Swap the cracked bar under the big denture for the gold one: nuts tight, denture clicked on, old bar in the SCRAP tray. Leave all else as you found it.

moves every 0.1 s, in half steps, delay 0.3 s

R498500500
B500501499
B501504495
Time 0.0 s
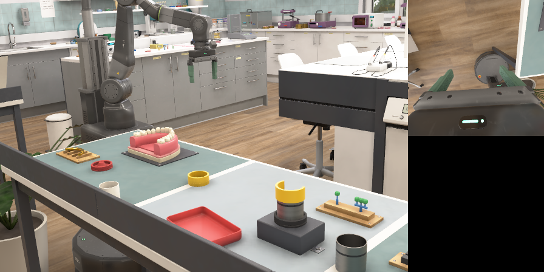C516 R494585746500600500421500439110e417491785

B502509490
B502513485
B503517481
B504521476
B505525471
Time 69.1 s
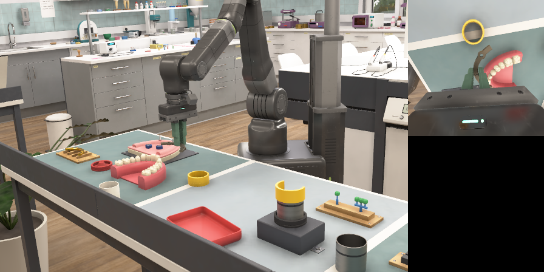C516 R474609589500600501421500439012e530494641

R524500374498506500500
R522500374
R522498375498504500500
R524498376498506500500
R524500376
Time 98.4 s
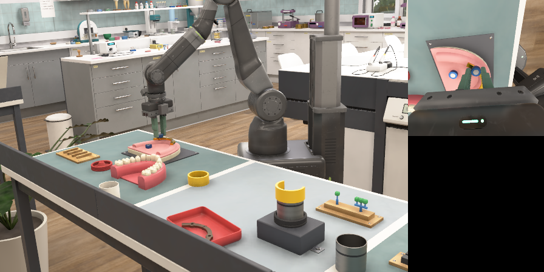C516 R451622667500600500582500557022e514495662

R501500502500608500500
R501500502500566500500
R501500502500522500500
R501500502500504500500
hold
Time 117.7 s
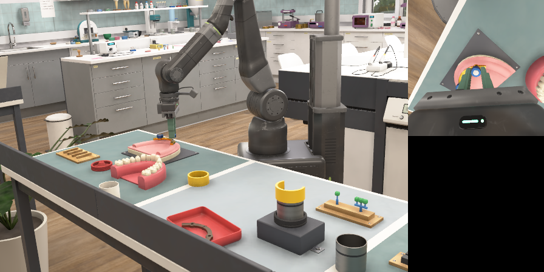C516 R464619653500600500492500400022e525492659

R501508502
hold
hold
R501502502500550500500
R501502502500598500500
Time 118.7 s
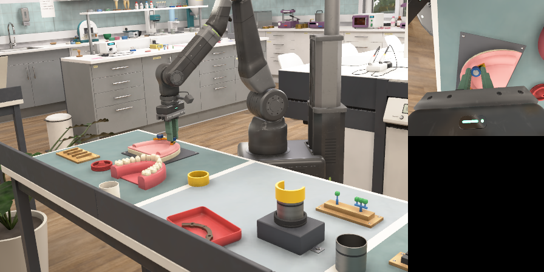C516 R464622653500600500438500422022e523492659

R501502502500618500500
R503502503500618500500
R503502503500616500500
R504502501500616500500
R502502500500618500500
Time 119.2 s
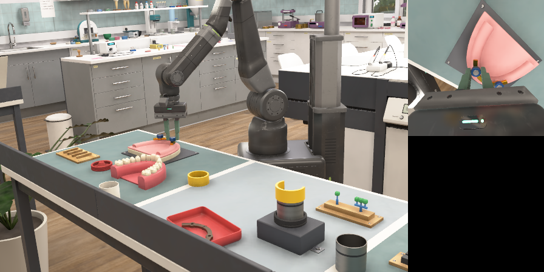C516 R464622653500600500402500522022e523492659

R502502500500618500500
R502502500500618500500
R502502500500618500500
R502502500500618500500
R502502500500618500500
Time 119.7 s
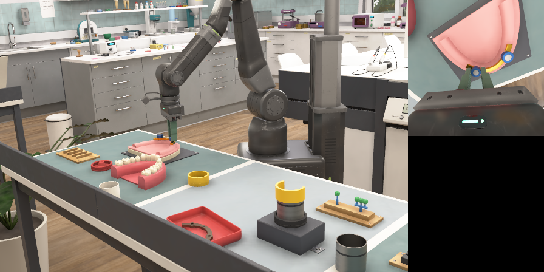C516 R464622653500600500477500597022e523492659

R502502500500618500500
R502502500500618500500
R502502500500618500500
R502502500500618498500
R502502500499608498500
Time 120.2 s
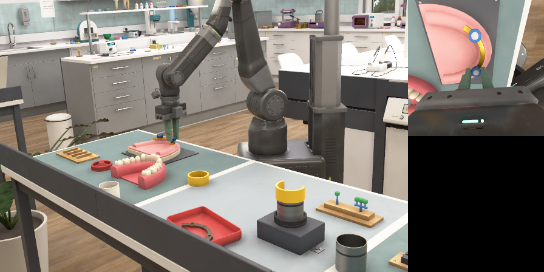C516 R464622652499600500577501563022e523492659

R502502500498568500500
R502502500500524500500
hold
hold
R502502500500500500510
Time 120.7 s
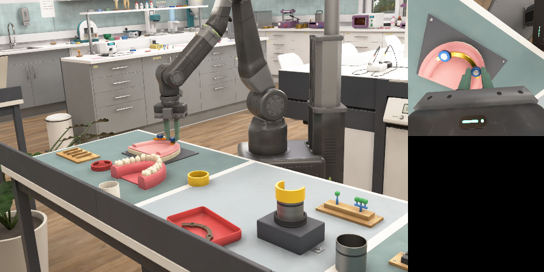C516 R464622652500600500596500474022e523492659

hold
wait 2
R500500500500492500500
R500498500500452500500
R501498502500408500500
R501500502500388500500
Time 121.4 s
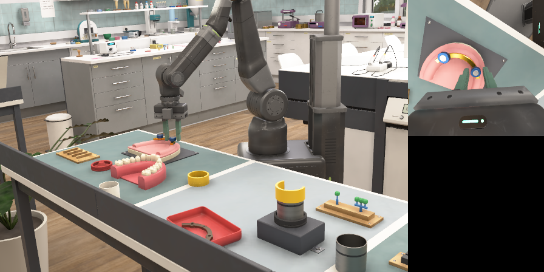C516 R464622652500600500596500472032e523492658

R502500500500384500500
R500498500500384500500
R500498500500384500500
R502500500500384500500
R502500500500382500500
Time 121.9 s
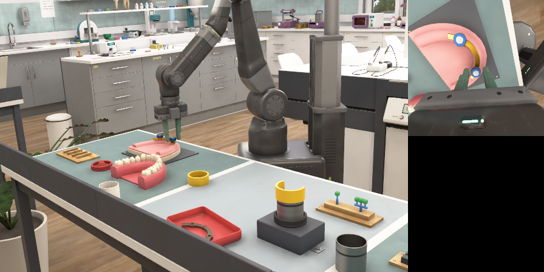C516 R464622653500600500586500551032e523492658

R502498500500382500500
R501498502500384500500
R500498502500384500500
R500500500500384500500
R502500500502384500500
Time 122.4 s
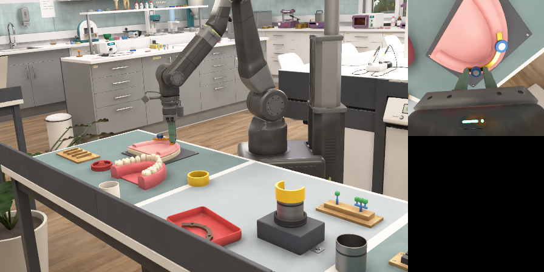C516 R464622652500600500492500600032e523492659

R502498500502384500500
R502498500500384500500
R500500500500384500500
R500500500500384500500
R502498500500384500500
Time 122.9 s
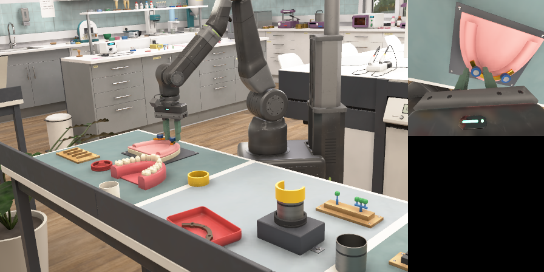C516 R464622653500600500407500537032e523492658

R501498502500384500500
R501498502500384500500
R500500500500384500500
R502500500500392500468
R502500500500432500500
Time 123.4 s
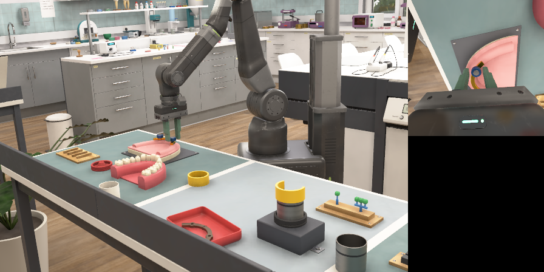C516 R464622653500600500426500432032e523492659

hold
hold
hold
hold
R500498502500508500500
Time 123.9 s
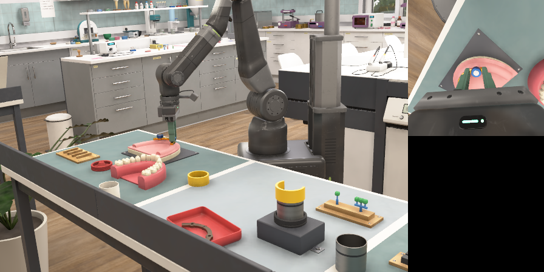C516 R464622653500600500492500400023e523492659

R500498502500550500500
R500498502500594500500
R501498502500612500500
R501498502500616502500
R501498502500618502500
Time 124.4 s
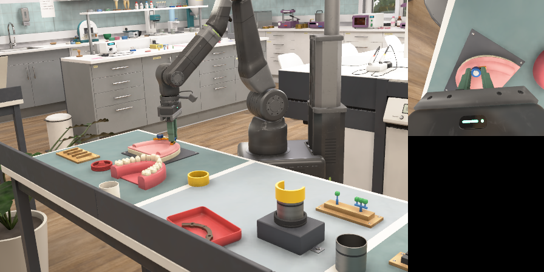C516 R464622652500600500466500406022e523492659

R501498502500618500500
R501498502500618500500
R501498502500618500500
R501498502500618502500
R503498503500618502500
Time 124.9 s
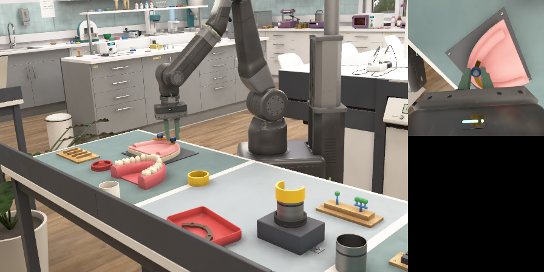C516 R464622652500600500401500488022e523492658

R503498503500618500500
R503498503500618500500
R503500503500618500500
R503500503500618500500
R503500503500618500500
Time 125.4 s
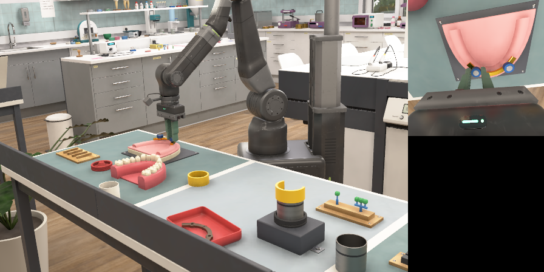C516 R464622652500600500446500584022e523492659

R504500501500618500500
R504500501500616500500
R504500501500616500500
R504500501500618500500
R504500501500618500500
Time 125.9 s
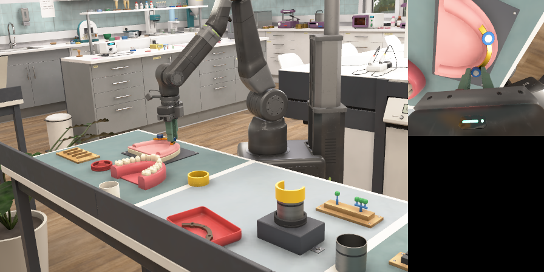C516 R464622653500600500552500585022e523492659

R502500500500618500500
R502500500500610500500
R502500500500566500500
R502500500500522500500
hold
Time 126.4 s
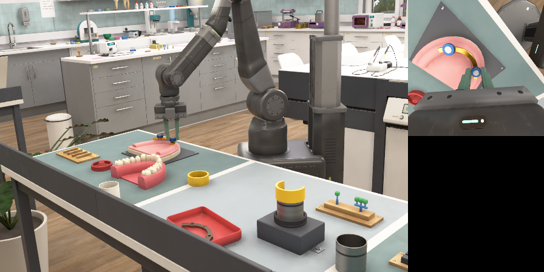C516 R464622653500600500600500491022e523492659

hold
R502500500500500500510
hold
hold
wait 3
R500498500500492500500
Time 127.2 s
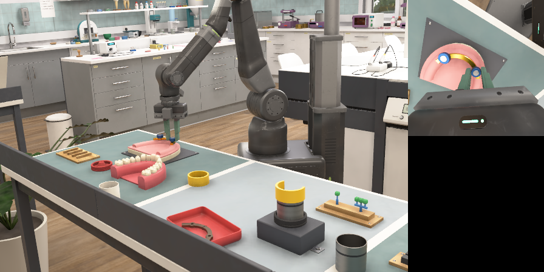C516 R464622653500600500596500472022e523492659

R500498500500450500500
R500498500500406500500
R502500500500388500500
R502500500500384500500
R502500500500384500500
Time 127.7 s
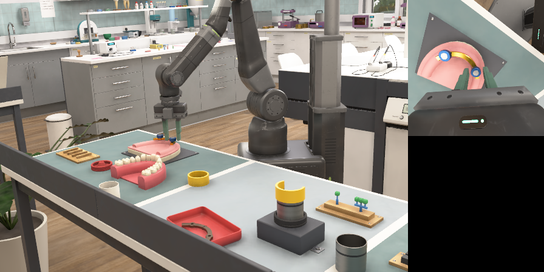C516 R464622653500600500599500488032e523492658

R500498502500384500500
R500498502500384500500
R502500500500384500500
R502500500500384500500
R500498500500384500500
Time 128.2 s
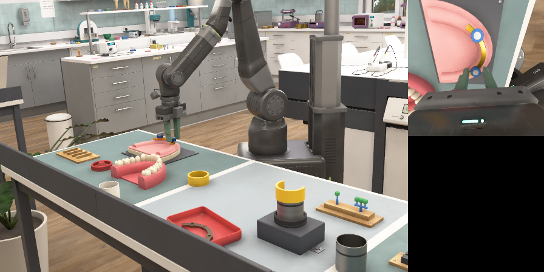C516 R464622653500600500556500583032e523492658

R500498500500384500500
R502500500500384500500
R502500500500384500500
R502500500500384500500
R500500500502384500500
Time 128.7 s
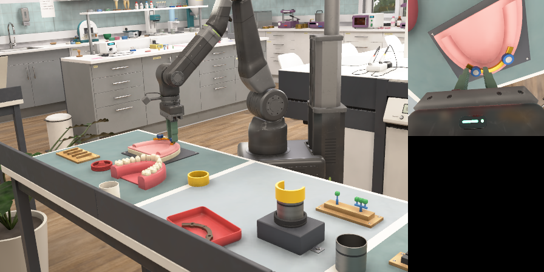C516 R464622653500600500450500587032e523492659

R500500502502382500500
R502498500500382500500
R502498500500384500500
R502500500500384500500
R502500500500384500500
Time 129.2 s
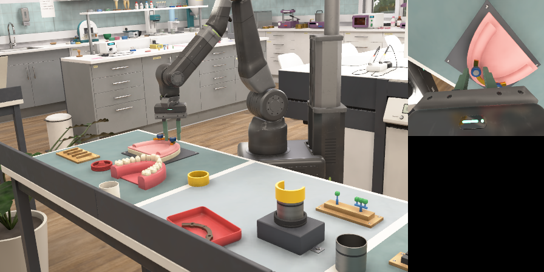C516 R464622653500600500400500504032e523492658

R500500502500384500500
R500498502500392500467
R500498500500434500500
R502500500500478500500
R502500500
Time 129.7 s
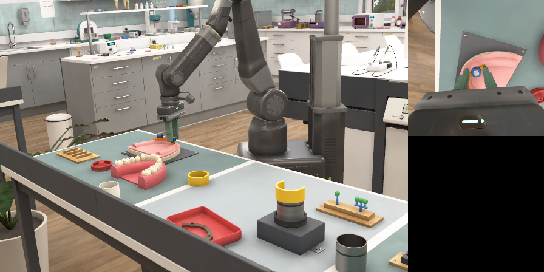C516 R464622653500600500463500407032e523492659

hold
hold
R502500500500508500500
R502500500500550500500
R502500500500594500500
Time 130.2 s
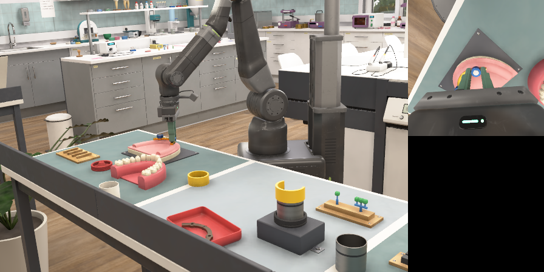C516 R464622653500600500492500400022e523492658

R501500502500612500500
R501500502500616500500
R501500502500616500500
R501500502500616500500
R501500502500616500500
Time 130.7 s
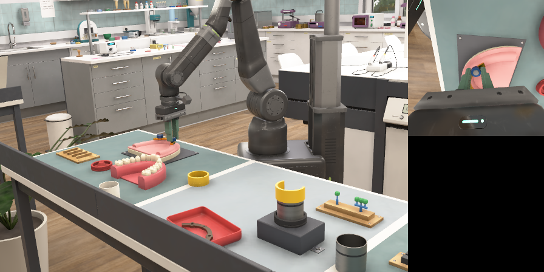C516 R464622653500600500429500430022e523492658

R502500500500616500500
R502500500500616500500
R501500502500616500500
R501500502500616500500
R501500502500616500500
